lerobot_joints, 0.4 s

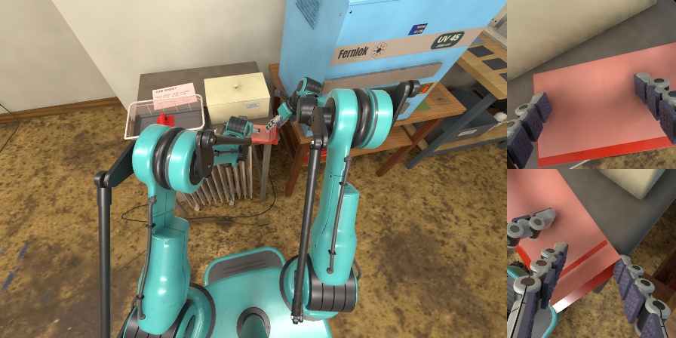R joints 16 42 132 23 81 -39, 651 -249 33, 25 33 -91, 39 -89 -22, 53. L joints -27 45 142 -6 50 10, 677 -125 16, 60 -21 -77, -33 -94 0, 91. Torso joints 94. Camera 39 -17 765, 49 -11 -86, -22 -97 0
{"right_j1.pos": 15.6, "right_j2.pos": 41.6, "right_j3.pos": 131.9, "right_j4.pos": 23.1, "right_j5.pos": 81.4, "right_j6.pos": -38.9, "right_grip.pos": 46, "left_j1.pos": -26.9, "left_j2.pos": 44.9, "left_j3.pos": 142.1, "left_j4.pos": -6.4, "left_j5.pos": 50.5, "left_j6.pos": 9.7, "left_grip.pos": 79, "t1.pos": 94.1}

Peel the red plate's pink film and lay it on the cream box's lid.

{"right_j1.pos": 17.9, "right_j2.pos": 39.3, "right_j3.pos": 137.8, "right_j4.pos": 29.4, "right_j5.pos": 75.2, "right_j6.pos": -26.9, "right_grip.pos": 32, "left_j1.pos": -26.8, "left_j2.pos": 45.7, "left_j3.pos": 142.4, "left_j4.pos": -6.3, "left_j5.pos": 50.9, "left_j6.pos": 9.7, "left_grip.pos": 78, "t1.pos": 93.7}
